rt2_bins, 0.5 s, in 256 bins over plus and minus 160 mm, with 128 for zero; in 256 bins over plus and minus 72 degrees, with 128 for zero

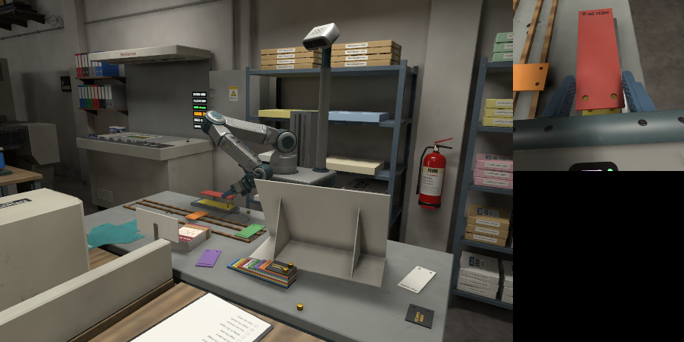R 396 -83 83, 10 -83 -55, -99 -11 0, 57. Base. Camera 1503 926 539, -78 -59 -23, -61 79 1

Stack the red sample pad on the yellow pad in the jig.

0 127 130 127 128 128 127 151 128 128 128
